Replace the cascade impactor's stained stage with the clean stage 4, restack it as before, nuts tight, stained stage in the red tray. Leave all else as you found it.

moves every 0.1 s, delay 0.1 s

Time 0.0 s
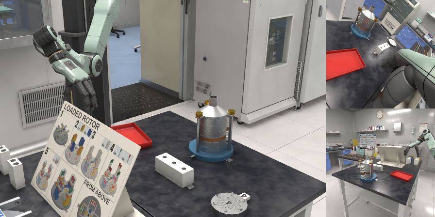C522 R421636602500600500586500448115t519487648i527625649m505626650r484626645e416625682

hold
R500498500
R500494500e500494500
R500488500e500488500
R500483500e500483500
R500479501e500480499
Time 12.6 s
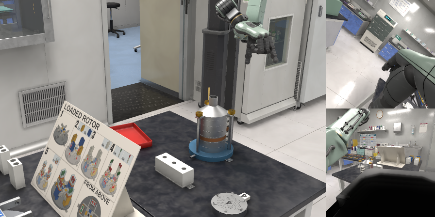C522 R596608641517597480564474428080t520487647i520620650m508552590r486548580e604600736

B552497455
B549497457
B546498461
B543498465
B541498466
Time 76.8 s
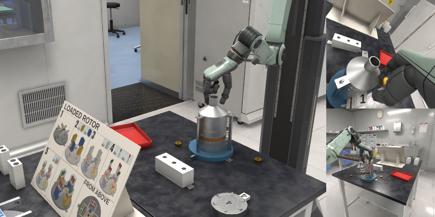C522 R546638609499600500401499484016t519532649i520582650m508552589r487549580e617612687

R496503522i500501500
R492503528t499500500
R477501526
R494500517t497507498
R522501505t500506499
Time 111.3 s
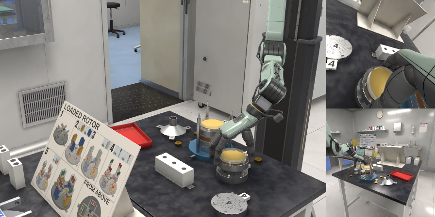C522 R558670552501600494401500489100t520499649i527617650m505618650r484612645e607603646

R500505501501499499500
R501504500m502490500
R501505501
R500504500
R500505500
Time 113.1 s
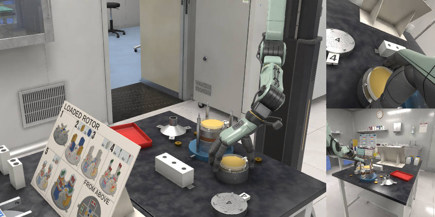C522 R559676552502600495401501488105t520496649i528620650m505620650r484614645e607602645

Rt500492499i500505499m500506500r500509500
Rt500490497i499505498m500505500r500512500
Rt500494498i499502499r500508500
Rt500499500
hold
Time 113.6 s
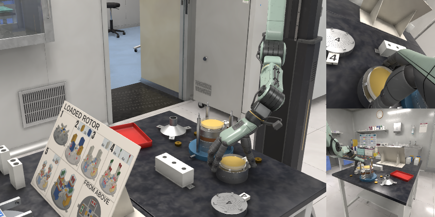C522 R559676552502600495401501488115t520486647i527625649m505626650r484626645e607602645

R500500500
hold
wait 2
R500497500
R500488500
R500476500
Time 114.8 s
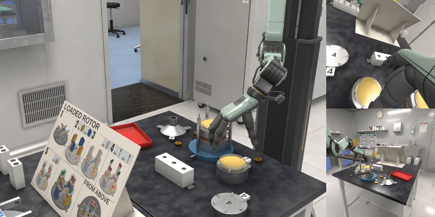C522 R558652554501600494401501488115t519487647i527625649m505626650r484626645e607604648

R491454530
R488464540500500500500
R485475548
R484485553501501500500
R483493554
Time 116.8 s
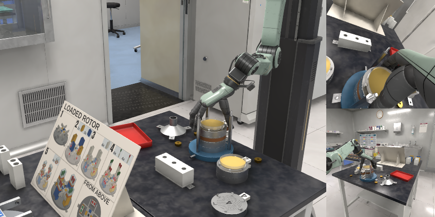C522 R545659596501600494401500489115t519487647i527625649m505626650r484626645e613615683

hold
R501500500t500504501i500494501m500497500r500497500
Rt500507501i500490501m500494500r500494500
R501500501t500510501m500491500r500491500
Rt500510500i500499500m500490500r500490500
Rt500497500m500499500r500494500
Rt500504501i500491502m500497501r500496500
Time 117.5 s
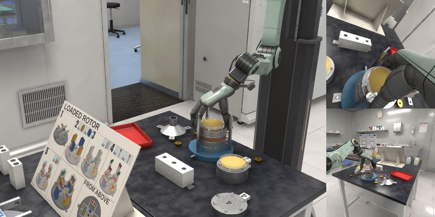C522 R545659596501600494401500489106t520494649i527619649m505619649r484616645e613615684

Rt500514503i500485502m500494501
Rt500525504i500482502m500492501
Rm500493500
Ri499482501m500492500r500498500
Rt500517502i499487501m500493500r500499500
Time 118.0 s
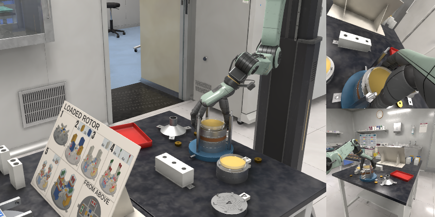C522 R545659596501600494401501489102t519496650i528616650m505618650r484612645e613615684

Rt500506501i500496501m500498500
Rt500499500i500500501m500501500r500501500
Ri500501500r500502500
Rt500499500m500501500r500503500
Ri500500501m500501500
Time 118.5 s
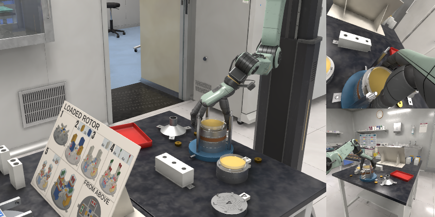C522 R545659596501600494401500489106t519494649i528619650m505619650r484613645e613615684

Rt500498499i500502500m500503500r500504500
Rt500496499i500505499m500506500r500506500
Rt500495499i499506499r500509500
Rt500496499r500508500
Rt500498499r500506500
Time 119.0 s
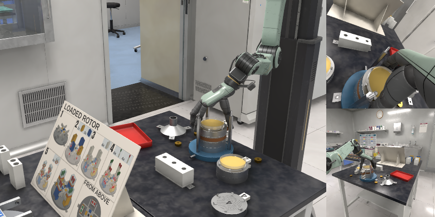C522 R545659596501600494401500489115t519489648i527626649m505625650r484623645e613615684

hold
Rr500501500
Rt500499500i500499500
hold
hold
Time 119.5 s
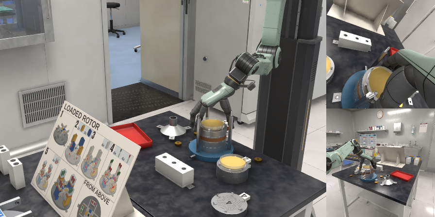C522 R545659596501600494401500489115t519487647i527625649m505626650r484627645e613615684

Rt500506501i500495501m500499500r500498500
Rt500509501i500492501m500495500r500495500
Rt500511501i500490501m500492500r500492500
Rt500505500i500499500m500490500r500490500
Rt500499500m500490500r500495500
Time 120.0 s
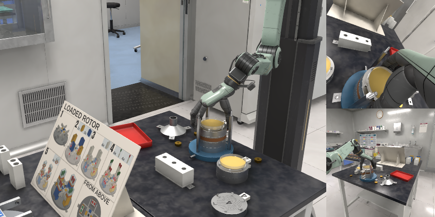C522 R545659596501600494401500489103t519496649i527618650m505619650r484619645e613615684

Rt500509501i500493501m500500501r500496500
Rt501521502i500487502m500498500
Rt501529501i500483502m500495500
R500500500m500493500
Ri499482501m500492500r500498500
hold
Ri499483502
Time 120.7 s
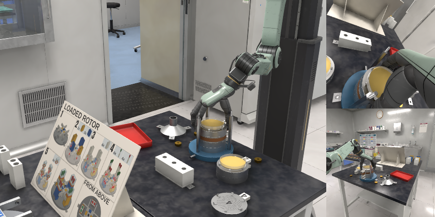C522 R545659596501600494401500489099t520499649i528617649m505618650r484612645e613615684

hold
R500499500
R500495500
R500490500
R500481500
R500472500
R500467500
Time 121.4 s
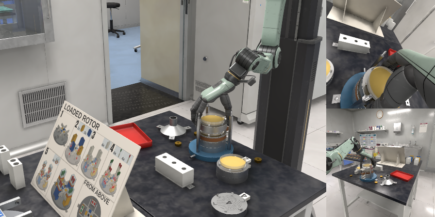C522 R545653596501600493401500489099t520499649i528617650m505618650r484612645e613615683

R500465500
R500464500
R500465498
R503470489
R507476477
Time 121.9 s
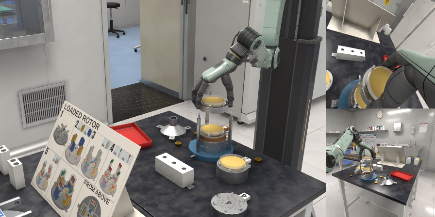C522 R545634596501600493401500489099t520499649i528617650m505618650r484612645e610614678

R511485463
R514494453
R515501449
R515505450500499500500
R514513454
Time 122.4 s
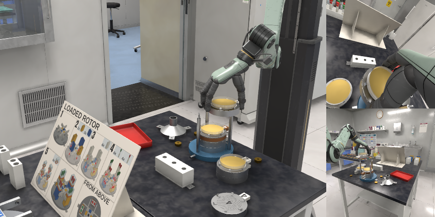C522 R553630573501600494401500489099t520499649i528617650m505618650r484612645e607609660

R512523458
R510535467
R508543476
R504548485
R502548492t500526501i499482502m501492501
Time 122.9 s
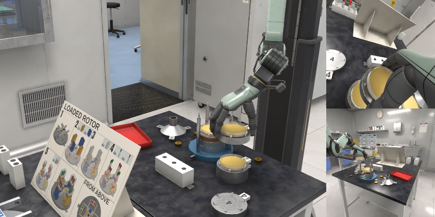C522 R558648554501600495401500488099t520499649i528617650m505618650r484612645e607604648

R501540498
R500528501
R499515502
R499504502499499500500
R500500501
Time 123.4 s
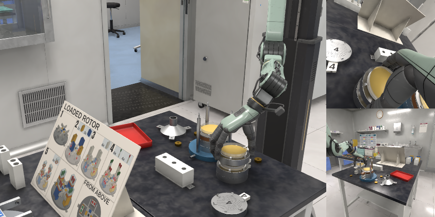C522 R559664552501600494401500488099t519499649i528617650m505619650r484612645e608604647

hold
hold
hold
R500500500
R500502500501500499500
R500504500
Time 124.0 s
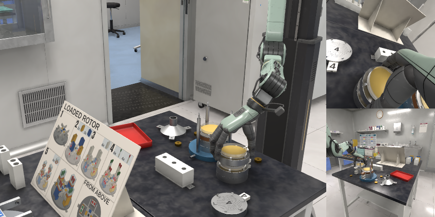C522 R559665552501600494401500487099t519499649i528617650m505619650r484612645e608604648

R499505499
R500505499
R500504500
R500504501
R500505501
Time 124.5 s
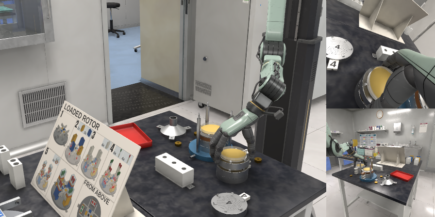C522 R559668552502600494401501487099t519499649i528617650m505619650r484612645e607603647

R500505500
R500505500
hold
hold
hold
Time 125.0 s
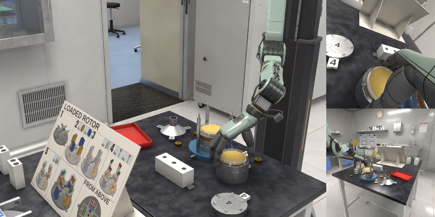C522 R559670552502600494401501487099t519499649i528617650m505619650r484612645e607603647

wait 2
R500501500t500516501i499489501m501495500
Rt500503500i500498500m500499500
Rt500499500i500501500m500501500r500501500
hold
Ri500500501m500501500r500502500
Rt500500501i500501500m500501500r500502500
Rt500497500i500503500m500504500r500505500
Rt500491498m500505500r500510500
Rt500491498i499505499r500509500
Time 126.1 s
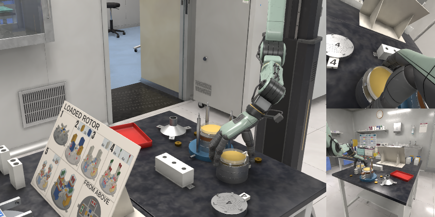C522 R559670552502600494401501487107t519495649i528621649m505622650r484616645e607603647

Rr500507500
Rt501498500i500502500
hold
hold
hold
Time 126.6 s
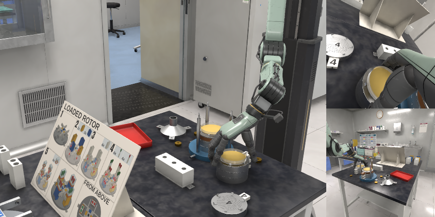C522 R559670552502600494401501487115t520486647i527626649m505625650r484626645e607603647

R500495500
R500485500
R500472500
R500460501
R499451504
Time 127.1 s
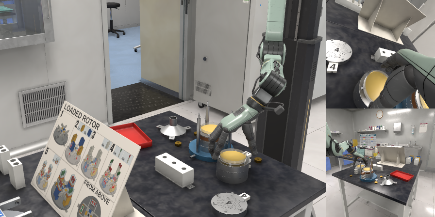C522 R559661552502600494401501487115t520487647i528626649m505625650r484626645e607604648

R497446509
R495446517
R491453529501501500500
R487464541
R484480551
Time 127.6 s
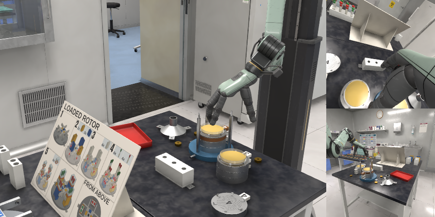C522 R556634562501600494401500488115t520487647i528626649m505625650r484626645e607605651

R483494557500500500500
R482502558
R484508553501501500500
R488516541
R492524526
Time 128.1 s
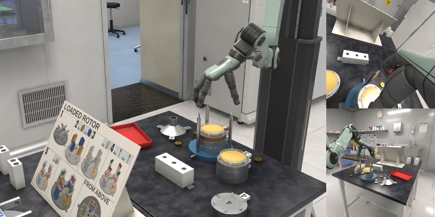C522 R547633592501600493401501488115t520487647i528626649m505625650r484626645e608613671

R496530512
R499534503
R500535500
R500534500
R500533501
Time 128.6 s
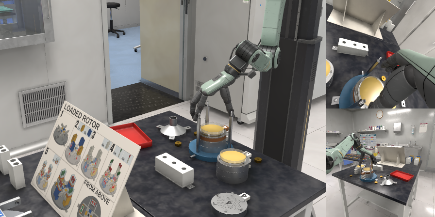C522 R545650596501600494401501488115t520487647i528626649m505625650r484626645e612615681

R500530500
R500522500
R501516500
R501512500
R500508500
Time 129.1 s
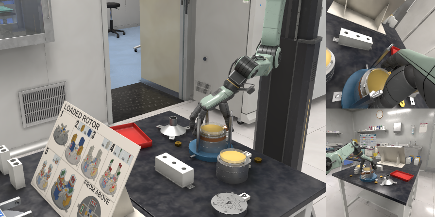C522 R545663596501600494401501488115t520487647i528626649m505625650r484626645e613615684

hold
R500501501
hold
hold
Rt499504501i500497501m500498500r500497500
Rt499507501i500494501m500494500r500494500
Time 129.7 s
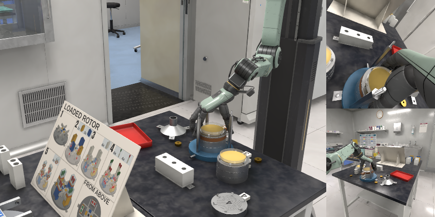C522 R545665596501600494401500489115t520487647i528626649m505625650r484626645e613615684

Rt500510501i500491501m500491500r500491500
R500501499t500510501i500490500m500490500r500490500
Rt500501501i499500500m500501500r500496500
R500500500t501511504i499496502m500499500r500499500
Rt501521505i499490503m500496501
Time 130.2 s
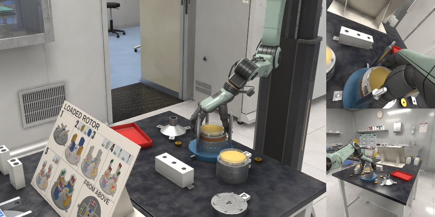C522 R545665596501600494401501488108t519492648i528618650m505619650r484615645e613615684

Rt501523503i500485502m500493500
Ri500485502m501492500
Rt499520502i499484502m501491500r500499500
Rt499520502
hold
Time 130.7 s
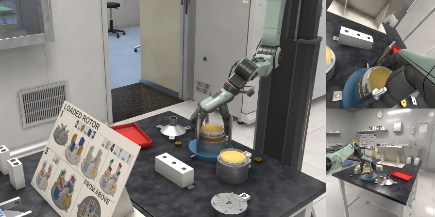C522 R545665596501600494401500489101t519498650i528617650m505618650r484615645e613615684

R500500500500500500500
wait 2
Rt500512502i499491501m500495500
Rt500502500i500498500m500499500
Rt500499500i500501500m500501500r500501500
hold
Ri500501500m500501500r500502500
Rt500501500m500501500r500502500
Rt500498499i500502500m500504500r500505500
Rm500504500
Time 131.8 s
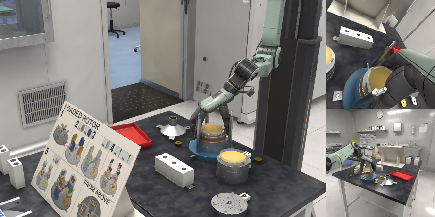C522 R545665596501600494401500489106t519495650i528620650m505621650r484617645e613615684

Ri500503500
Rt500497499i500503499m500502500r500504500
Rt501496499r500506500
Rt501496499
Rt501497500i499501500
Rt500498500
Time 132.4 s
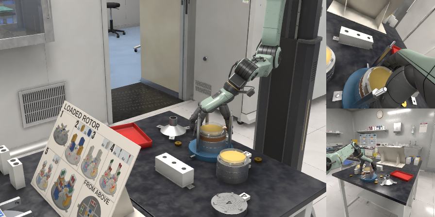C522 R545665596501600494401500489115t519489648i528625649m505625650r484626646e613615684

Rt500499500
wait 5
Rt500502501i500497501m500497500r500497500
Rt500506501i500494501m500494500r500494500
Rt500509501i500491501m500491500r500491500
Ri500495500m500490500r500490500
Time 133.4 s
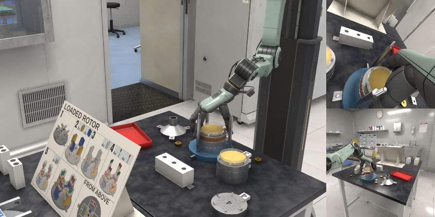C522 R545665596501600494401500489112t520490648i527622650m505622650r484623646e613615684

Rt500505500i500504500m501500500r500495500
Rt500506501i500497501m500499500r500497500
Rt500517502i500489501m500495500
Rt500526502i500483502m500491500
Rt501526502i499485501m500491500
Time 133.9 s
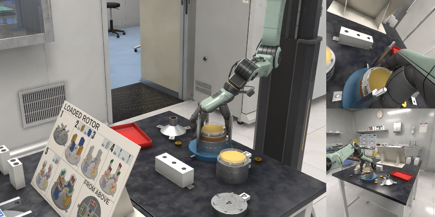C522 R545665596501600494401500489102t520497649i528619651m505618650r484613645e613615684

Rt501527501m500490500r500499500
Rt501526501
hold
Ri499486502
R500498500
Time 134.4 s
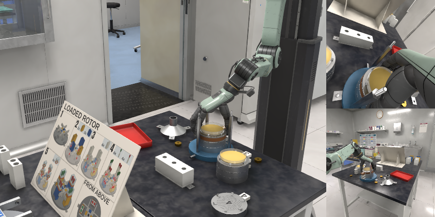C522 R545665596501600494401500488099t520499649i527617650m504618649r484612645e613615684

R500494500
R500487500
R500478500
R500470500
R500466500
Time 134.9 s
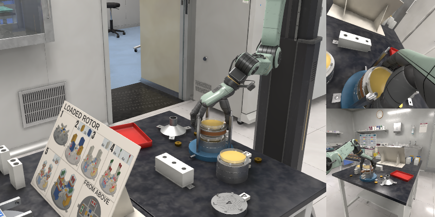C522 R545658596501600494401500489099t520499649i527617650m504618649r484612645e613615684

R500464500
R500464499
R500465499t499525501m501489501
R500465500
R499468500500498500500
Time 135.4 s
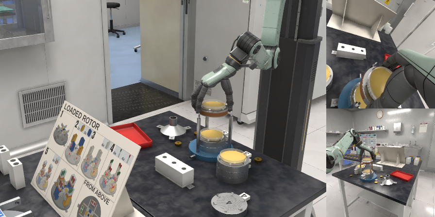C522 R545639596501600494401500489099t520499649i527617650m504618650r484612645e611615679

R497478501500492500500
R494487502501486500500
R489490504500483500500
R482488505500482500500
R476487507500481500500
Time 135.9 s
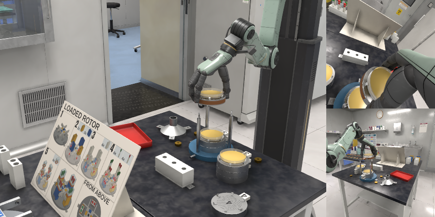C522 R542629597502600494406500467099t520499649i527617650m505618650r484612645e608614678

R470486509500481500500
R464485512500482500500
R459484513500482500500
R457485513500483500500
R459485513500483500500
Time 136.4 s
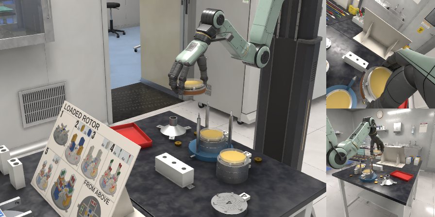C522 R523621603504600496424500435099t520499649i527617650m505618650r484612645e597612676

R464487511500482500500
R468488510500482501500
R469489510500482501500
R469489509500482500500
R469489509499482500500
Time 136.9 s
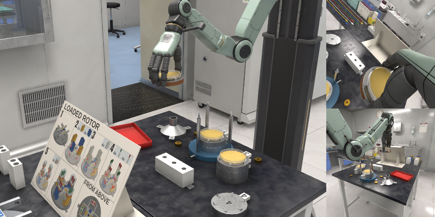C522 R503615609505600498451500413099t519499649i527617650m505618650r484612645e577604673

R469489510499482500500
R469489510500483500500
R470488509500483501500
R470488509500482501500
R470489509500482500500
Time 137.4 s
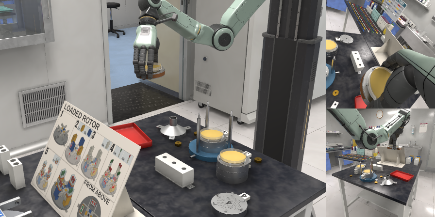C522 R486609614506600499484500401099t519499649i527617650m505618650r484612645e557592672

R470489509500483500500
R472490509500484501500
R474490508500486501500
R477491507500487500500
R481491506500488501500
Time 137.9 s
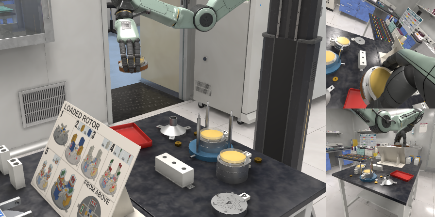C522 R470604619507600501516500401099t519499649i527617650m505618650r484612645e538571671

R484493505500490501500
R489495503500494501500
hold
hold
R500499500
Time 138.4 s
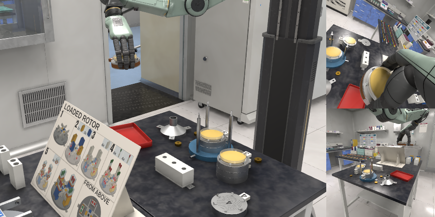C522 R464602620506600501528500404099t519499649i527617650m505618650r484612645e529556670

hold
hold
R500500500
R501503500e500503500
R501507500e500508499
R501512500e499513499
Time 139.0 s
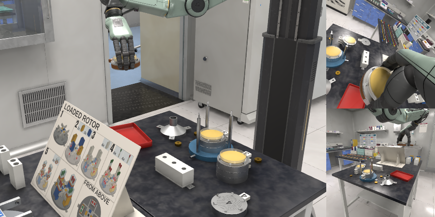C522 R464603620506600501528500404099t519499649i527617650m505618650r484612645e529557670

R500516500e499516500
R500519500e499517500
R500520500e500517500
R500518500e500517500
R501517500e499517500
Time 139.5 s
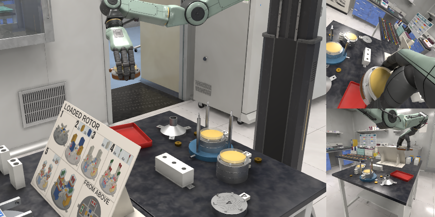C522 R464613620506600501528500404099t519499649i527617650m505618650r484612645e529565670

R501515500e499516500
R500513500e499515500
R500515500e499516500
R500515501e499517500
R501517500e499518500
